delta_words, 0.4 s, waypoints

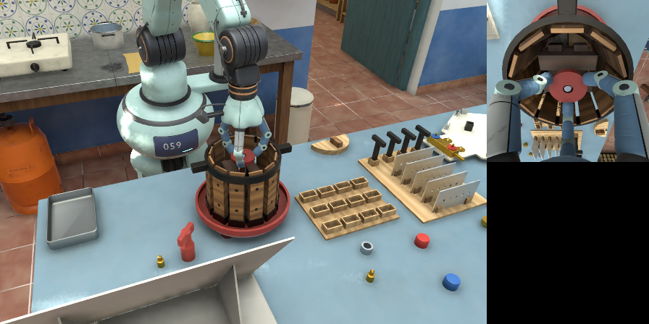R 2 510 728, 0 100 -1, 16 1 99, 48, tips 0 -31 146, 28 16 146, -29 17 146. Base. Camera 687, 0 59 81, 100 -1 0

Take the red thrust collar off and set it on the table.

R left 10 up 46 near 6 cw 3 close 15t500520492i477486489m524485488 B500500500
